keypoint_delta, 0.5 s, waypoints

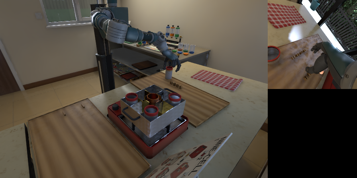R 250 373 915, 0 100 -1, 89 0 -46, 66, tips 15 6 124, 24 88 125, 6 87 125, -10 40 66, -22 39 60. Base. Camera 1277, -1 50 86, 100 2 0

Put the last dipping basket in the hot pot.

R524520636503500493501500510t500500500i500500500m500500500r500500500l500500500
